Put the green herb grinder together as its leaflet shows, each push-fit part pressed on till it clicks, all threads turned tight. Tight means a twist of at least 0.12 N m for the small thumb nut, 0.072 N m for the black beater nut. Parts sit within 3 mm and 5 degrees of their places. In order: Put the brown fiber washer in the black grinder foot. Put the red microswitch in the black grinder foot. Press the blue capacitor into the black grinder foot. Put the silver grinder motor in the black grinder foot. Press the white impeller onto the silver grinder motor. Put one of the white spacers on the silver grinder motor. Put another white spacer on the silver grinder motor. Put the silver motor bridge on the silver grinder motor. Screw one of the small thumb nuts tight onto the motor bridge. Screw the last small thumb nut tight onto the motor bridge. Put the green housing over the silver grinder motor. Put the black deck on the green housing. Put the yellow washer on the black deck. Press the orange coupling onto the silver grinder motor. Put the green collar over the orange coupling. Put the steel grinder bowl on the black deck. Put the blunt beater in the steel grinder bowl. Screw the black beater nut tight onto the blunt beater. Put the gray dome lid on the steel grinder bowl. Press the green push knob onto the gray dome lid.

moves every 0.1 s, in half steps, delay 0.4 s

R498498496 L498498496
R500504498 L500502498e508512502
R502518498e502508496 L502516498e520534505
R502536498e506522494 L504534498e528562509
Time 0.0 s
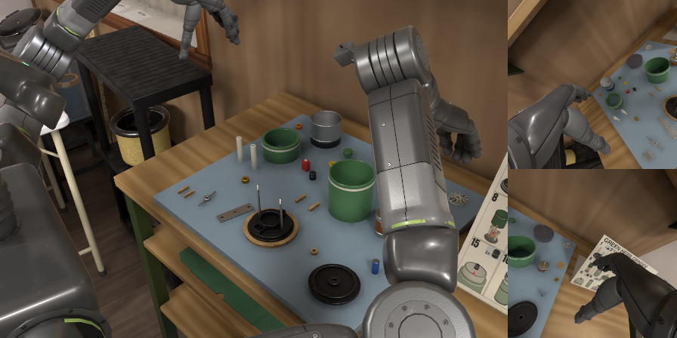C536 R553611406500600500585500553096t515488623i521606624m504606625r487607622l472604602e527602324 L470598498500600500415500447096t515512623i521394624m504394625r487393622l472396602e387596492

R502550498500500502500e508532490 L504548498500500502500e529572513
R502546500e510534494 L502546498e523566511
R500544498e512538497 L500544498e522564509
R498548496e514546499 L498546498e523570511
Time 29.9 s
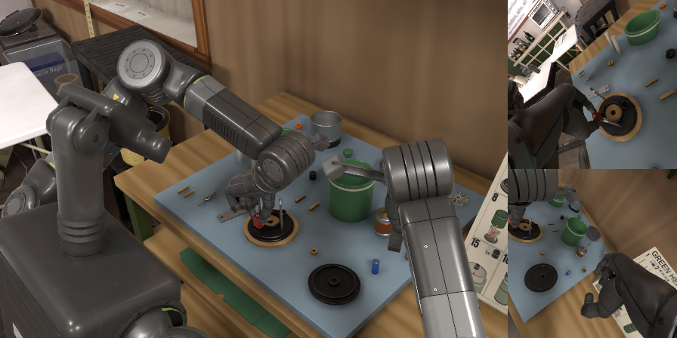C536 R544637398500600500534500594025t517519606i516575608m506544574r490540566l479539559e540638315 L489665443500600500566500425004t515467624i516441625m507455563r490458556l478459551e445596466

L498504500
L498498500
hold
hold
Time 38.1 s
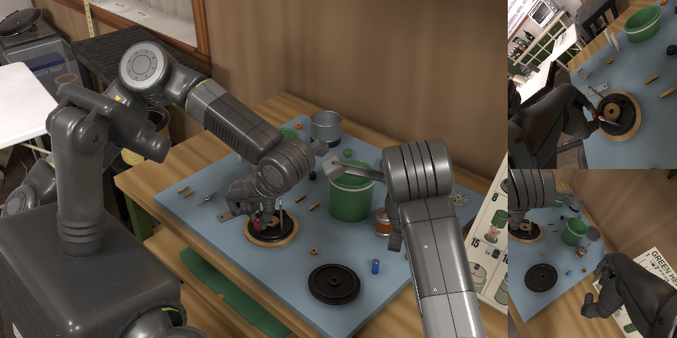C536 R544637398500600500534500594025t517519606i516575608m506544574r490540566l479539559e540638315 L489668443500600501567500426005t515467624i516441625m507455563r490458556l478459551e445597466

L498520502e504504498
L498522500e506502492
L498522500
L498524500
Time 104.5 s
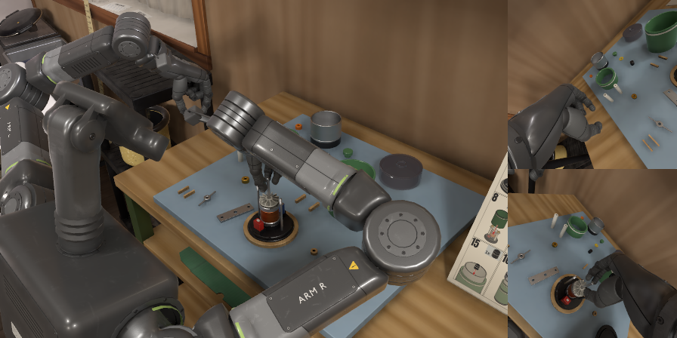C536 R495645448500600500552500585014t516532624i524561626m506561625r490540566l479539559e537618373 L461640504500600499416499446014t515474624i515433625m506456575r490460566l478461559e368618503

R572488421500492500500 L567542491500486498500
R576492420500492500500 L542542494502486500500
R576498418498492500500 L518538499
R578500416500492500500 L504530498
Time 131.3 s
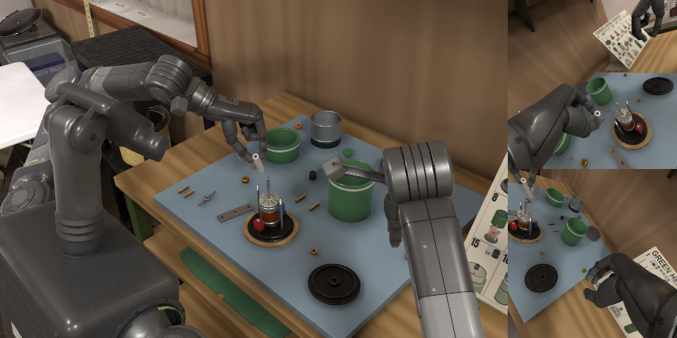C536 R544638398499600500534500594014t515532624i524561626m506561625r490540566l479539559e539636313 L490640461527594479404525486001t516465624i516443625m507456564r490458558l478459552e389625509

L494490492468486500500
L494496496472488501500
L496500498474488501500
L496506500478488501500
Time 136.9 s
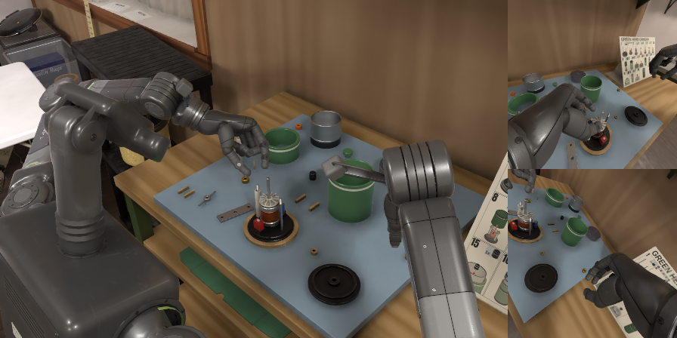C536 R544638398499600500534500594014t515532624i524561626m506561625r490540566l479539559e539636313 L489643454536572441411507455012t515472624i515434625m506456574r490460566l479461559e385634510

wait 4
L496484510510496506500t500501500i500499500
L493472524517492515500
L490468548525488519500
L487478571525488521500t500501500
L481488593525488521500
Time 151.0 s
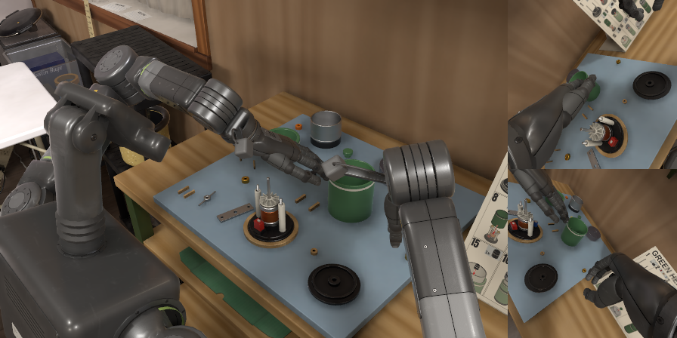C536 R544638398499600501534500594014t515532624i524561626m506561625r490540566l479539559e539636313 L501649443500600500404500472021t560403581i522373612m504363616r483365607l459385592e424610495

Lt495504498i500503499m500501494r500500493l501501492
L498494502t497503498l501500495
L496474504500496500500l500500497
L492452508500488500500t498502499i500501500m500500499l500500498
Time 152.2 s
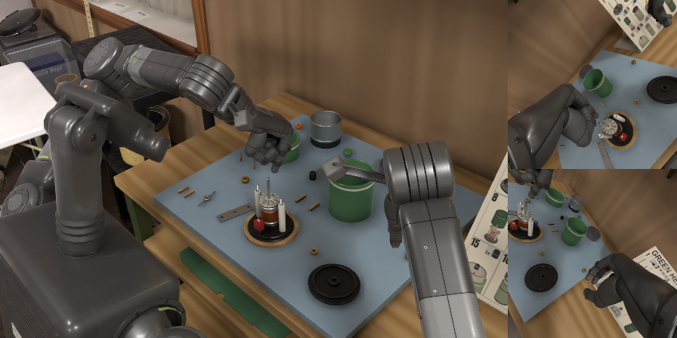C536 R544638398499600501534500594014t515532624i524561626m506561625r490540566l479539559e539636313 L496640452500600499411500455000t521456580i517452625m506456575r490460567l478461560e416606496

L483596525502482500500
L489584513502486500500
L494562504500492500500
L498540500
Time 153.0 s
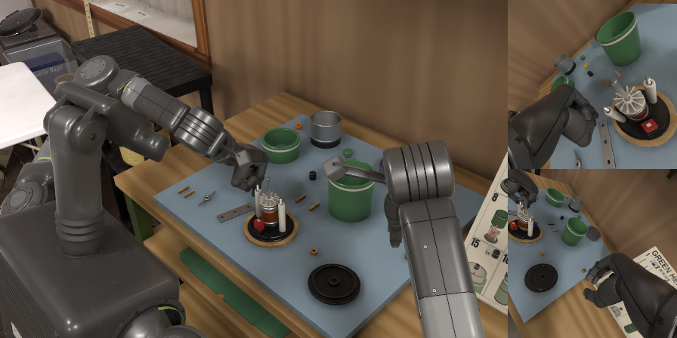C536 R544638398499600501534500594014t515532624i524561626m506561625r490540566l479539559e539636313 L487671467500600500426500433000t521456580i517452625m506456575r490460567l478461560e410621505

hold
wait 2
L496506500
L496512500
L490514498
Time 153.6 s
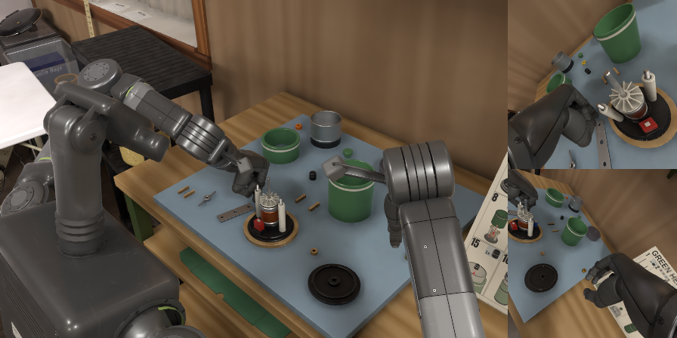C536 R544638398499600501534500594014t515532624i524561626m506561625r490540566l479539559e539636313 L487673467500600500425500433000t521456580i517452625m506456575r490460567l478461560e410621505

L484510495
L478504493
L478500491
L479500489
L482500491
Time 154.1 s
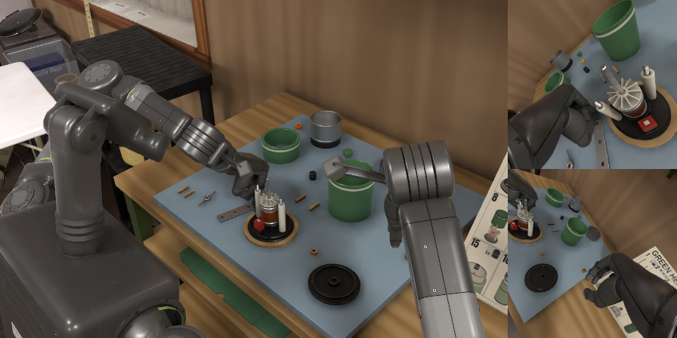C536 R544638398499600501534500594014t515532624i524561626m506561625r490540566l479539559e539636313 L487675467500600500425500433000t521456580i517452625m506456575r490460567l478461560e410622505

hold
hold
hold
hold
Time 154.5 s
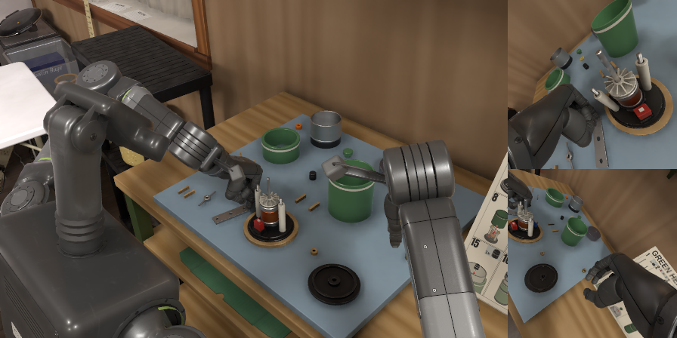C536 R544638398499600501534500594014t515532624i524561626m506561625r490540566l479539559e539636313 L483676465500600500425500433000t521456580i517452625m506456575r490460567l478461560e408623506

L496498500
hold
L498496500
L498486500e498486496
L498476500i500501500
L496472500
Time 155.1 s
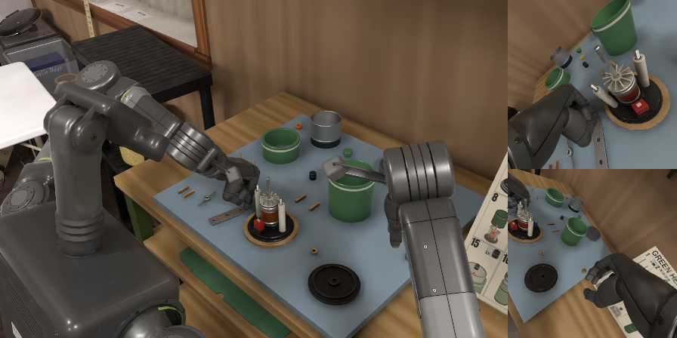C536 R544638398499600501534500594014t515532624i524561626m506561625r490540566l479539559e539636313 L482676465500600500425500433000t521456580i517452625m506456575r490460567l478461560e408623506

L498472500
L498482500i500499500
hold
hold
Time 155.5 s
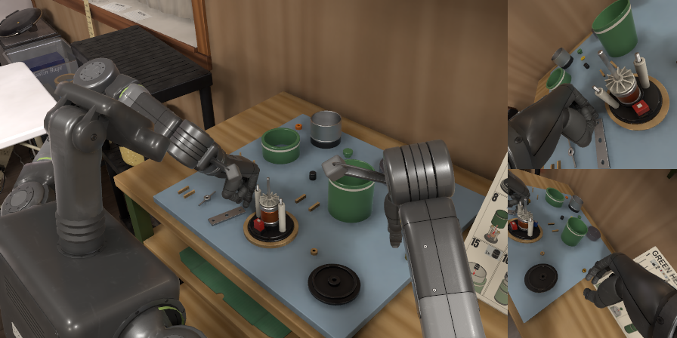C536 R544638398499600501534500594014t515532624i524561626m506561625r490540566l479539559e539636313 L482673465500600500425500433000t521456580i517453624m506456575r490460567l478461560e407620505

hold
hold
hold
hold
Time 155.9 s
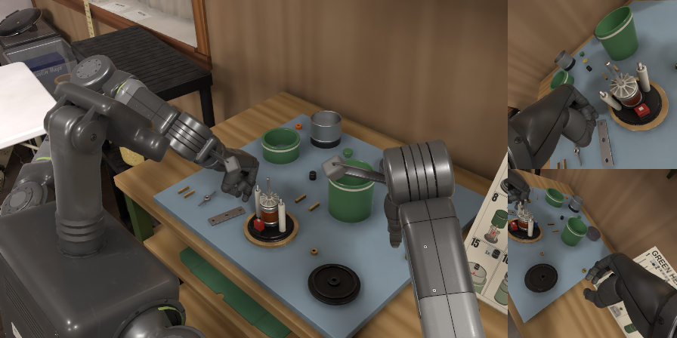C536 R544638398499600501534500594014t515532624i524561626m506561625r490540566l479539559e539636313 L482670465500600500425500433000t521456580i517452624m506456575r490460567l478461560e407619505

Lt500500502i499497501
Lt499502518i498483504
Lt497519538i497463504
Lt496542539i499452499
Lt496551522i500462495l501500500
Li501479495
Lt499518498
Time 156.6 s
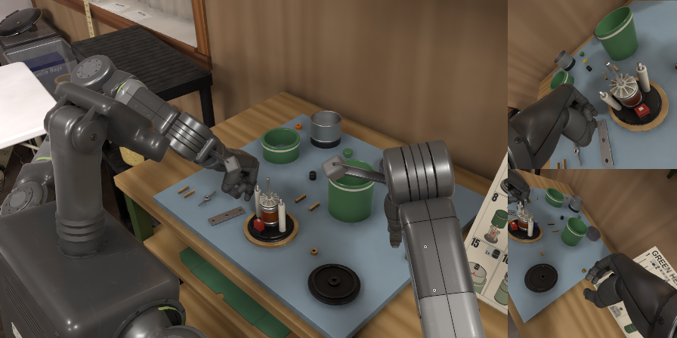C536 R544638398499600501534500594014t515532624i524561626m506561625r490540566l479539559e539636313 L482670465500600500425500433000t520457592i516440627m506456575r490460567l478461560e407619505

Lt499507499
hold
hold
hold
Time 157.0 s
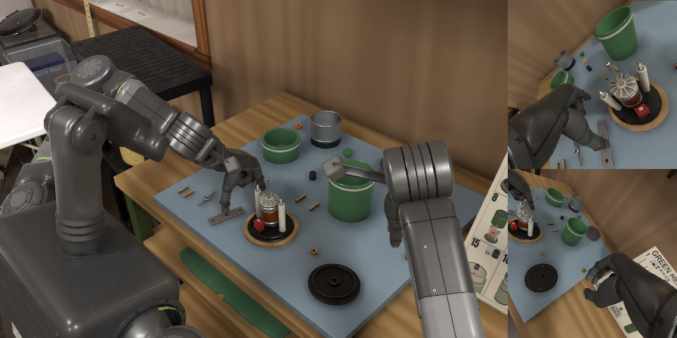C536 R544638398499600501534500594014t515532624i524561626m506561625r490540566l479539559e539636313 L482670465500600500425500433067t516509623i515399625m506456575r490460567l479461560e407619505

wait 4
L496484500500512500500t500492501i499503500
L496468500500526500500t500486501i499509500
L494458500500536500500t500486500i500509500
L494456500500540500500t500488495i500506498
L494456498500542500500t500488488i500508490
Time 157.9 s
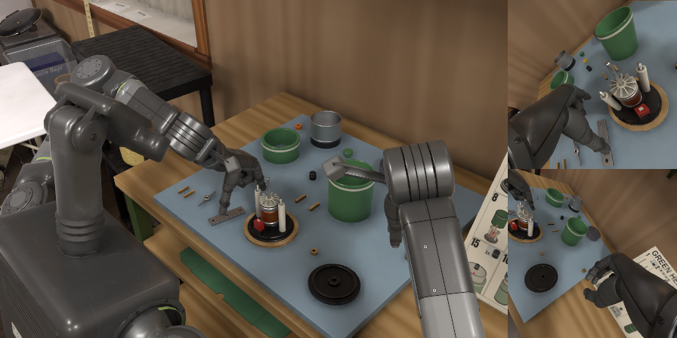C536 R544638398499600501534500594014t515532624i524561626m506561625r490540566l479539559e539636313 L482670465500600500424500435067t515510623i515400626m506456575r490460567l479461560e406619505

L492458498500540500500t501489484i501511483
L490460496500540498500t501491488i501510485
L490460496500540498500t501489494i501509492
L490462496500540500500t500495499i499499500e474502503
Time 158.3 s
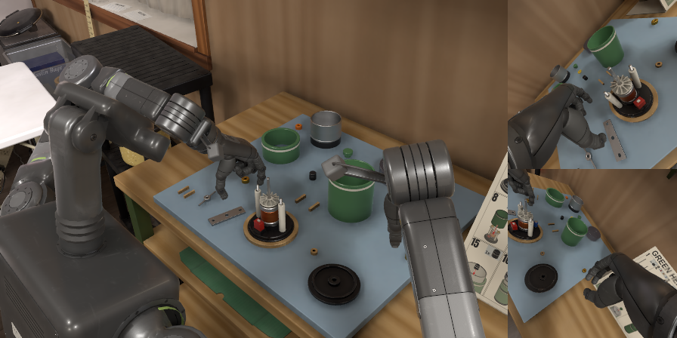C536 R544638398499600501534500594014t515532624i524561626m506561625r490540566l479539559e539636313 L482662465500600500411500455045t515493621i515411625m506456575r490460567l479461560e401619506

L488466495500540500500t500492498i501509497m500500498r500499498l500499499
L488470495500540500500t500501499i501504499m500500499r500499500l500499500
L488470495500540500500t501499499i501505499m500500501
L488476493500540500500m500500501
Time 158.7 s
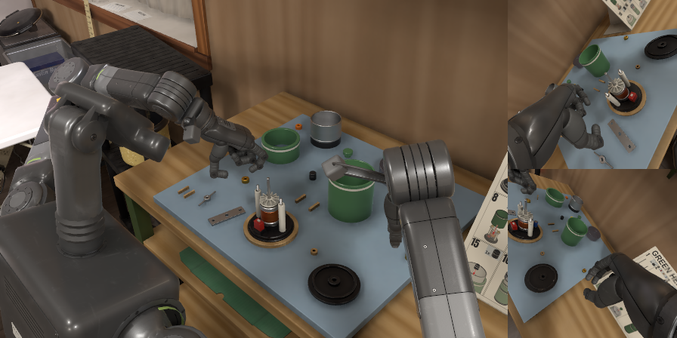C536 R544638398499600501534500594014t515532624i524561626m506561625r490540566l479539559e539636313 L480654464500600500402500481024t516480607i516425608m506456575r490460567l479461560e395621507

L488480493500538500500t500498500
L488486495500536500500t500492498i501509497m500500498r500500498l500500499
L490490496500532500500t500499500i500501500m500501500r500501500l500501500
L490494496500530500500i500498501m500500501
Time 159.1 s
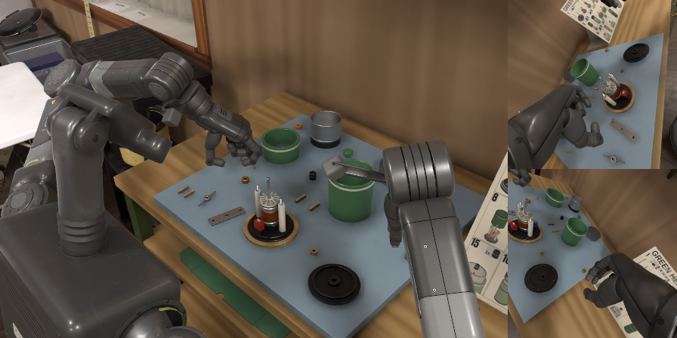C536 R544638398499600501534500594014t515532624i524561626m506561625r490540566l479539559e539637313 L478648463500600500401500513019t517477606i517430608m506456574r490459566l479460560e391622508

L490498496500528500500m500500501e500508502
L492502496500528500500
L492504496500530500500
L490512496498534500500
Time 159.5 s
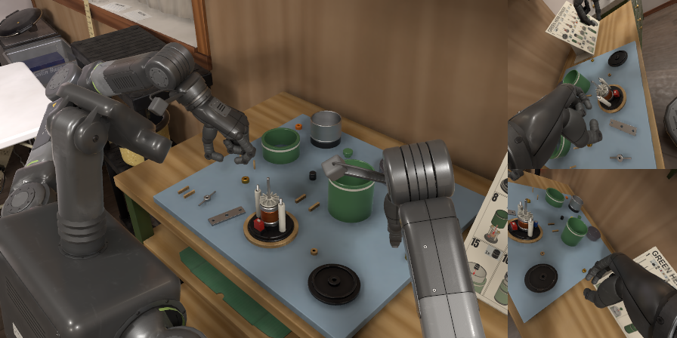C536 R544638398499600500534500594014t515532624i524561626m506561625r490540566l479539559e539637313 L476646462500600500406500535015t517474606i517432607m506457574r490460566l478461560e391625509

L490516496500536500500
L492524496500538500500
L492532496500540500500
L492542496500540500500
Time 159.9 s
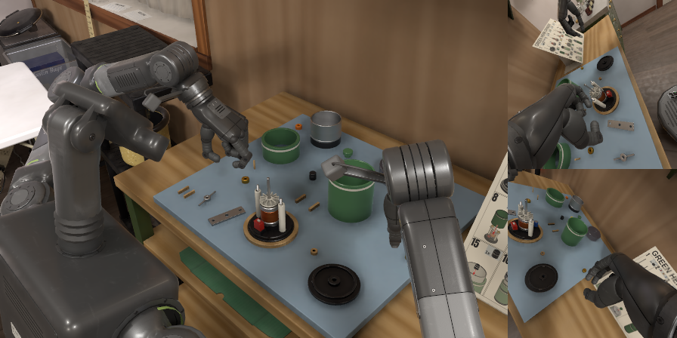C536 R544638398499600500534500594014t515532624i524561626m506561625r490540566l479539559e539636313 L475647461500600500415500552017t517475606i517431608m506457574r490460566l478461560e392626509

L492548498500540500500e514528503
L494558498500538500500
L496566498500534500500
L498572500500522500500
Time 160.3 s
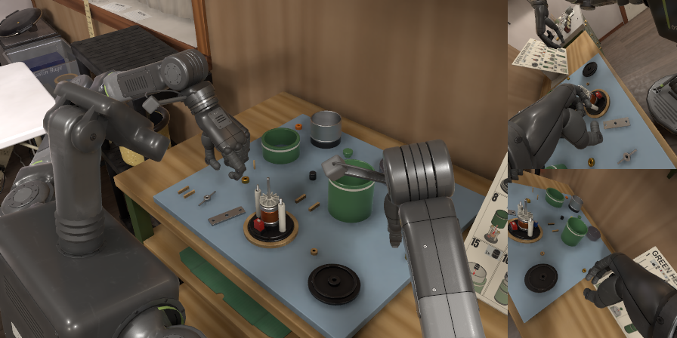C536 R544638398499600500534500594014t515532624i524561626m506561625r490540566l479539559e539636313 L474654460500600500434500575017t517475606i517431608m506457574r490460566l478461560e395634510

L498570500
L496558500
L498538500
L498518500
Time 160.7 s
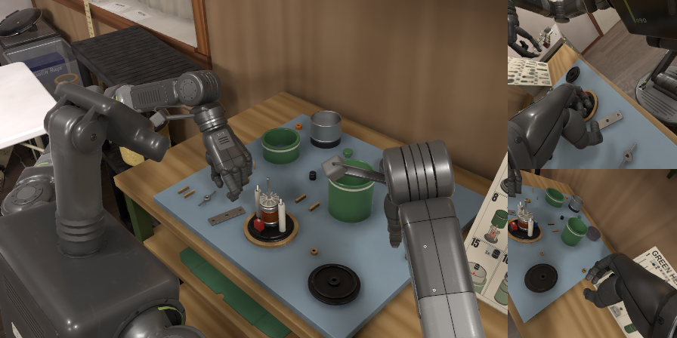C536 R544638398499600501534500594014t515532624i524561626m506561625r490540566l479539559e539636313 L473665460500600500452500588017t517475606i517431608m506457574r490460566l478461560e396639511

hold
hold
hold
hold
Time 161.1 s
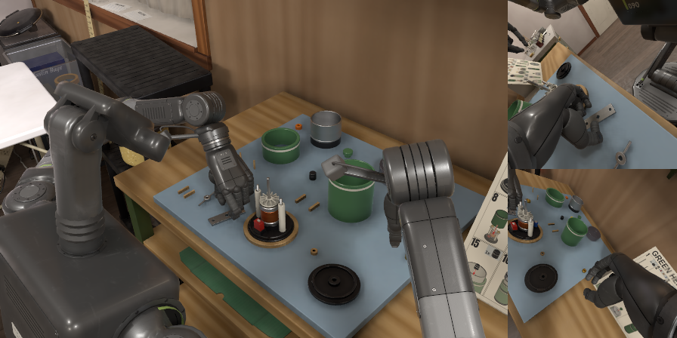C536 R544638398499600501534500594014t515532624i524561626m506561625r490540566l479539559e539636313 L473676460500600500454500589017t517475606i517431608m506457574r490460566l478461560e395646511

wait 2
L498500500e498494500
L498504502
L498508504
L496510502
L498510500
L498510500
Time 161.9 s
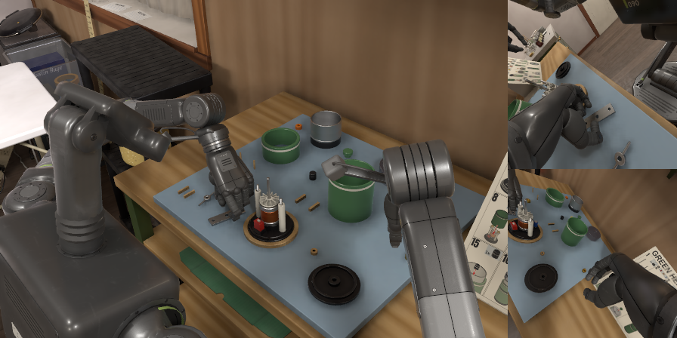C536 R544638398499600500534500594014t515532624i524561626m506561625r490540566l479539559e539636313 L473676460500600500454500589017t517475606i517431608m506457574r490460566l478461560e395645511

L498508500
L498506500
L498504500
L498504500
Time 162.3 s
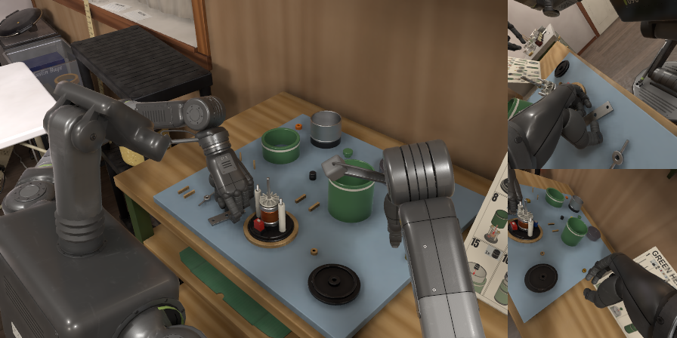C536 R544638398499600500534500594014t515532624i524561626m506561625r490540566l479539559e539636313 L473679460500600500454500589017t517475606i517431608m506457574r490460566l478461560e395646511

L498504500
L498504500
L498498500
Li499499501
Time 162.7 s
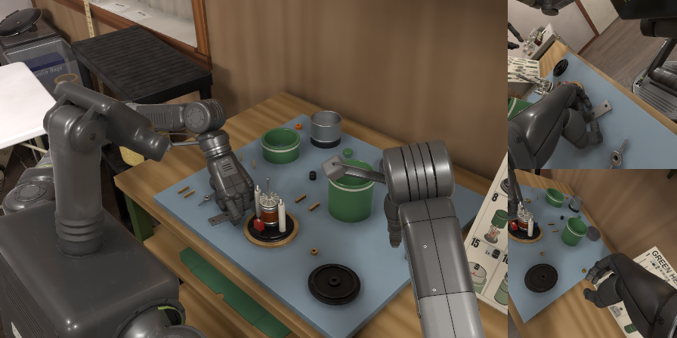C536 R544638398499600500534500594014t515532624i524561626m506561625r490540566l479539559e539636313 L473680460500600500454500589017t517475606i517431608m506457574r490460566l478461560e394647511

hold
hold
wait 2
Lt500499500i500501500
Lt500495500i500505500
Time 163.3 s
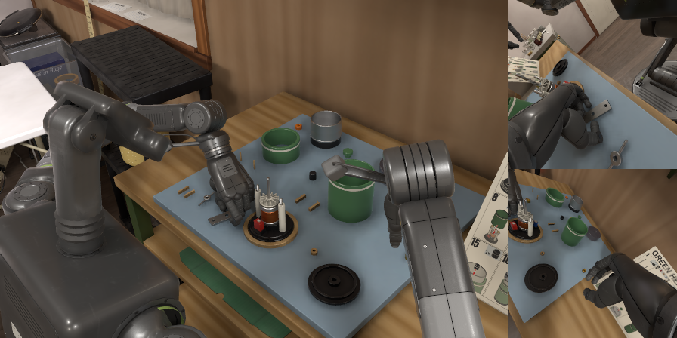C536 R544638398499600500534500594014t515532624i524561626m506561625r490540566l479539559e539636313 L473680460500600500454500589017t517475606i517431608m506457574r490460566l478461560e394647511

hold
Li501505500
Li501505500
Lt500499500i500505500
Lt500502500i500501500
Lt500499499i500502499m500500499r500499499l501499499
L496500500t501497498m500500497r500500497l501499498
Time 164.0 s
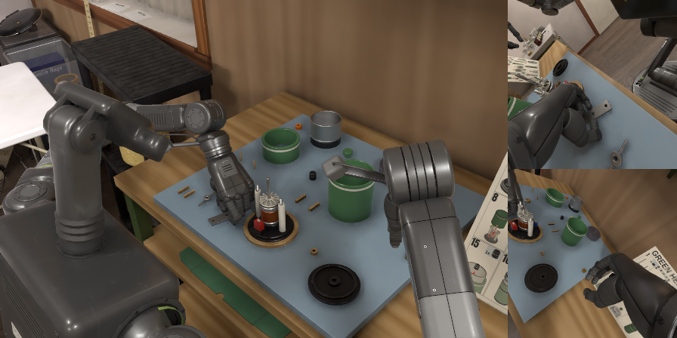C536 R544638398499600500534500594014t515532624i524561626m506561625r490540566l479539559e539636313 L473680460500600500454500589010t517471606i518436608m506457574r490460566l478461560e394647511

Lt501496499i501504499m500500497l501500497
L498500500t501496499m500500497r500500497l500500497
Lt500496499i501506498m500500497r500500497
L498502500t500495498m500500497l500499498
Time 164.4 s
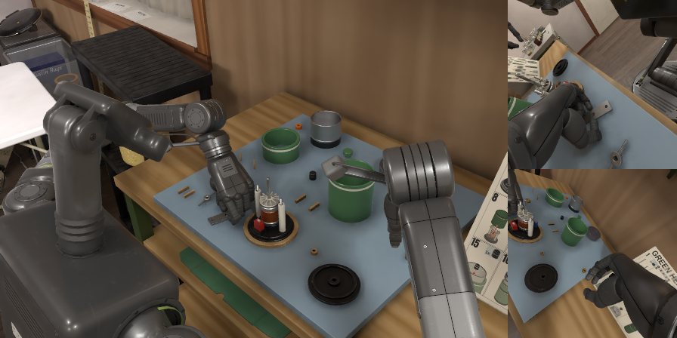C536 R544638398499600501534500594014t515532624i524561626m506561625r490540566l479539559e539636313 L473680460500600500454500589010t517472606i518438608m506457574r490460566l479461560e394647511

Li501507497m500500497r500499497l500499498
hold
Lt500493497i501508496m500500497r500499498l500499498
Li501509496r499499498l500499498
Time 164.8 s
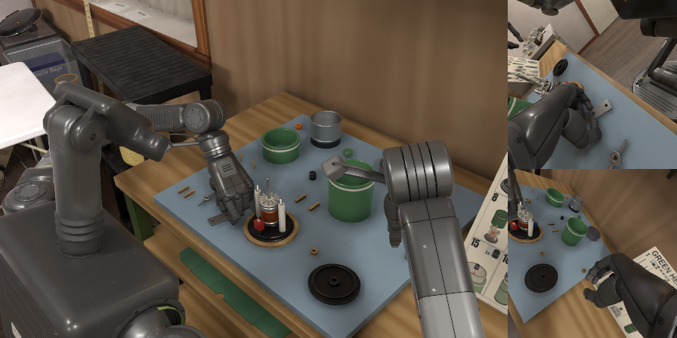C536 R544638398499600501534500594014t515532624i524561626m506561625r490540566l479539559e539636313 L473680460500600500454500589008t518470606i518437608m506457569r490460562l479460556e394647511

hold
L498498500m500499498r500499498l500499498
L498494500
L498490500
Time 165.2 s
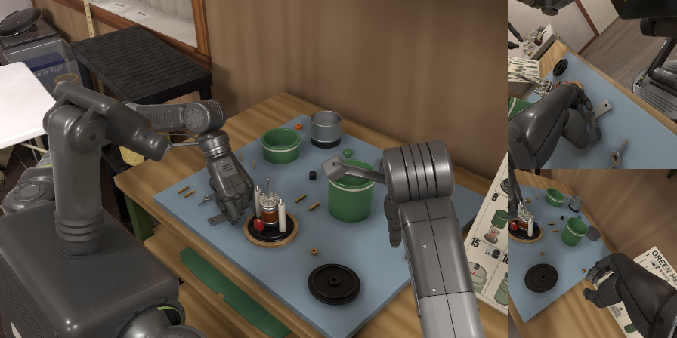C536 R544638398499600500534500594014t515532624i524561626m506561625r490540566l479539559e539636313 L473680460500600500454500589008t518470606i518437608m506457566r491459559l479459554e394647511

L498484500m500499499r499499499
L498480498
L498474498
L498462500500498500500
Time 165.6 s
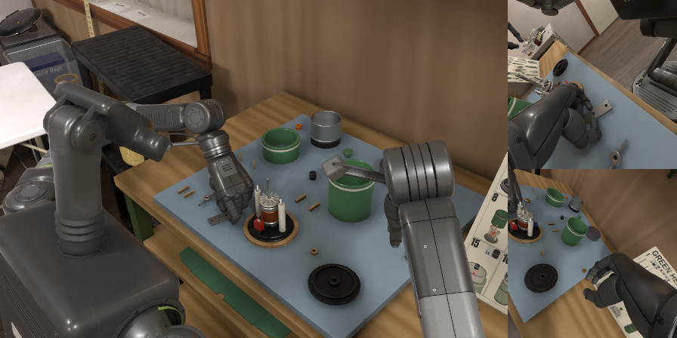C536 R544638398499600500534500594014t515532624i524561626m506561625r490540566l479539559e539636313 L473680460500600500454500589009t518470607i518437608m506456564r490458557l478458551e394647511

L498444500500496500500
L500434498500490500500
L502438498500476500500
L502448498500464500500e490464498
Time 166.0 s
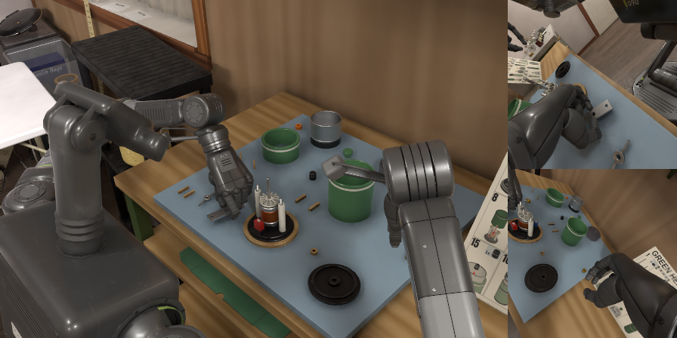C536 R544638398499600501534500594014t515532624i524561626m506561625r490540566l479539559e539636313 L473675460500600500453500588009t518470607i518437608m506455563r489457556l478458551e395645511

L504454496500458500500e486462497
L508458492500458500500
L512460491500458500500
L514462491500460500500
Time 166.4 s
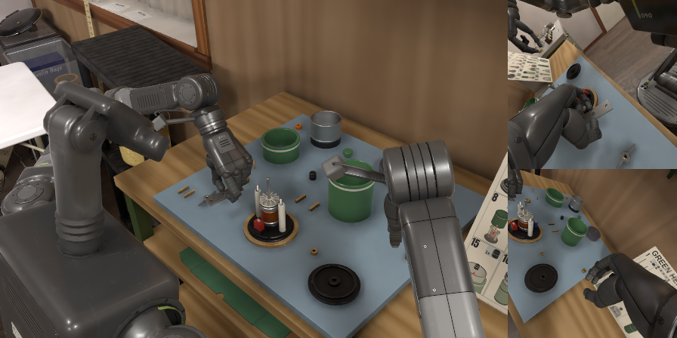C536 R544638398499600501534500594014t515532624i524561626m506561625r490540566l479539559e539636313 L474663460500600500441500581009t518470607i518437608m506455563r489457556l478458551e395639511

L516464491500460498500
L517466489500458498500
L519468487500458500500
L521470487500460500500e519458489
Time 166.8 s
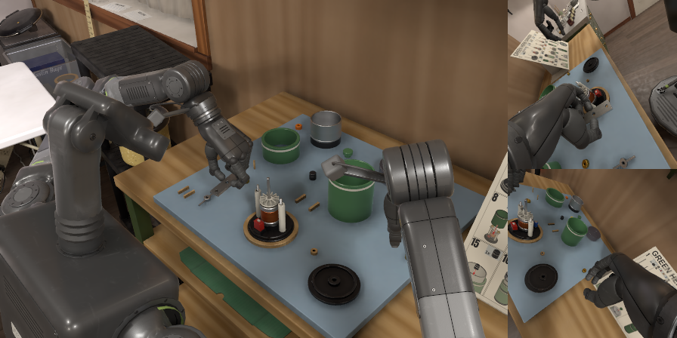C536 R544638398499600500534500594014t515532624i524561626m506561625r490540566l479539559e539636313 L476655459500600500420500560009t518470607i518437608m506455563r489457556l478458551e394632510

L521472487500460500500e517456487
L521474487500458498500
L521478487500458500500
L523480487500460500500
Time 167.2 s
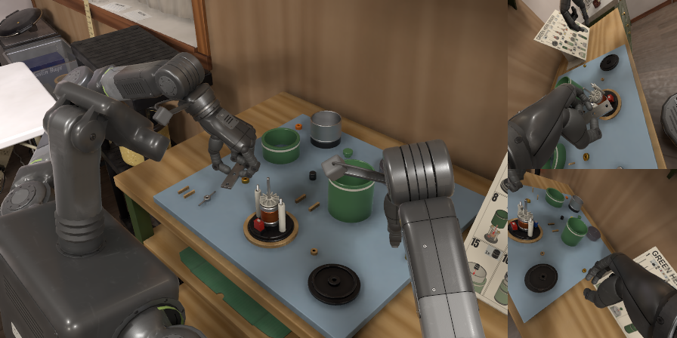C536 R544638398499600500534500594014t515532624i524561626m506561625r490540566l479539559e539636313 L480649457500600500407500538009t518470607i518437608m506455563r489457556l478458551e396626509

L523482487500460500500
L521484487502458498500
L519486489502458498500
L517488489500458500500
